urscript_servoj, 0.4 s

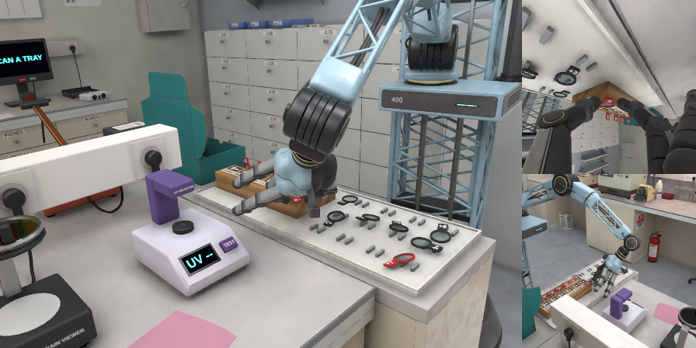R joints -14 62 -11 65 -16 88 59, 780 -7 75, -46 -49 -74, 69 -72 4, 27, tips 0 -26 176, 30 125 157, 0 24 178, -30 124 157. Torso joints 596. Camera 1427 468 430, -70 -62 -35, -65 76 -5
servoj([-0.2457, 1.0804, -0.1883, 1.1272, -0.2838, 1.5307, 1.0267])
rq_move(209)
set_thumb([0.000, -0.026, 0.176])
set_index([0.030, 0.125, 0.157])
set_middle([0.000, 0.024, 0.178])
set_ring([-0.030, 0.124, 0.157])
set_torso([0.596])

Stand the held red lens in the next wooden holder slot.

servoj([-0.2513, 1.0822, -0.1918, 1.1464, -0.2911, 1.5130, 1.0309])
